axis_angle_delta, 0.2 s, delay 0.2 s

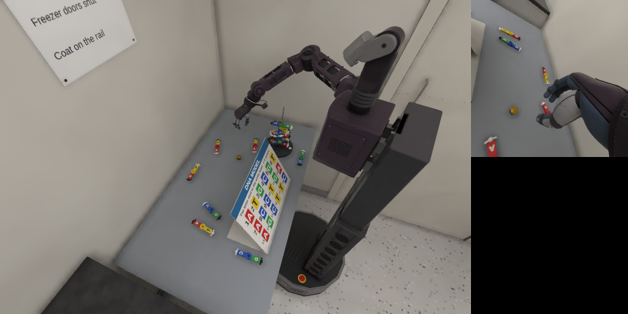R 530 -60 991, -1 0 -100, 44 90 -1, 31, tips 13 18 105, 20 61 105, 6 61 105, -9 34 56, -18 33 49. Base. Camera 2 634 1752, 42 -50 -76, -79 -61 -5

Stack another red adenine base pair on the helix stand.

position: 1.3 3.6 -0.9; rotation: 0.05 -0.06 -1.00 8.5; gripper: 3.1; thumb: 0.0 -0.1 0.0; index: 0.0 0.0 0.0; middle: 0.0 0.0 0.0; ring: 0.0 0.0 -0.1; little: 0.0 0.0 0.0
base: 0.0 0.0 0.0
